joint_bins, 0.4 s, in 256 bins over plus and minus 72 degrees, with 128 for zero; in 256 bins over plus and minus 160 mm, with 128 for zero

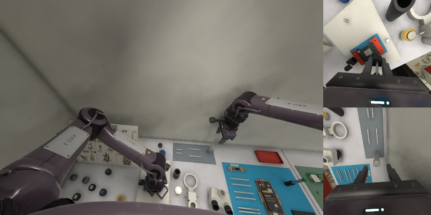R joints 97 50 -123 93 -62 3 -137, 489 -298 225, 0 0 -100, 100 0 0, 55. L joints 67 12 -126 106 -56 -32 -36, 231 40 80, 0 1 -100, -60 -80 -1, 25. Torso joints 947. Base. Head 5 48. Camera 136 5 837, 67 6 -74, 9 -100 0

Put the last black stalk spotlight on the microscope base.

128 128 128 128 128 128 128 128 136 112 123 119 132 141 80 0 128 128 128 128 128 128
